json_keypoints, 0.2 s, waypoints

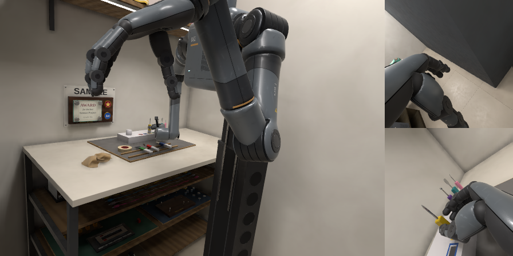R 78 -658 95, 43 -89 -15, -90 -43 2, 18, tips 17 30 124, 25 64 125, 6 64 125, -13 40 66. L 421 358 384, 1 0 -100, -100 0 -1, 96, tips 17 13 122, 29 -106 123, 6 -107 125, -18 -107 121. Base. Camera 502 704 402, -46 -87 -20, -89 44 11
{"right": {"points": [27.2, -551.1, 112.4, 95.3, -650.1, 94.4, 61.5, -666.4, 95.3], "thumb": [17.2, 29.8, 123.6], "index": [25.1, 64.1, 124.7], "middle": [5.6, 63.7, 124.7], "ring": [-13.1, 40.4, 66.3]}, "left": {"points": [420.4, 358.4, 504.2, 363.1, 357.8, 383.9, 479.1, 358.1, 384.6], "thumb": [16.9, 12.7, 121.9], "index": [29.1, -106.0, 123.5], "middle": [5.6, -106.9, 124.6], "ring": [-18.0, -107.0, 121.0]}, "base": [0.0, 0.0, 0.000]}

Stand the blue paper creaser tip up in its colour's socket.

{"right": {"points": [18.3, -535.3, 118.3, 86.6, -634.0, 99.9, 52.4, -650.5, 100.5], "thumb": [17.3, 29.8, 123.7], "index": [24.9, 64.2, 124.6], "middle": [5.6, 63.8, 124.7], "ring": [-13.3, 40.3, 65.8]}, "left": {"points": [420.3, 358.7, 504.1, 363.0, 358.1, 383.8, 479.0, 358.4, 384.5], "thumb": [16.8, 12.6, 122.0], "index": [29.1, -105.9, 123.5]}, "base": [0.1, 0.0, 0.000]}
